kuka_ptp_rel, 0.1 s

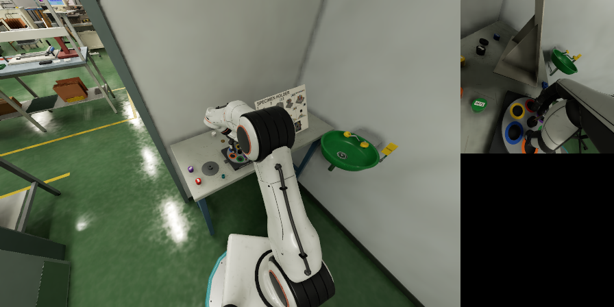R joints -29 36 88 -63 86 97, 643 164 53, -1 -2 -100, 25 -97 2, 47, tips 22 28 177, 34 96 178, 9 96 178, -14 58 90, -31 57 82. Torso joints 518. Base. Head 6 48. Camera 20 165 722, 66 6 -75, 10 -100 0

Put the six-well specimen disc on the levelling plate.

PTP_REL {A1 0.06, A2 -0.88, A3 0.35, A4 -0.23, A5 -0.96, A6 -1.58}
GRIP(42.4)
SET_thumb({thumb_x -0.1, thumb_y 2.6, thumb_z -0.1})
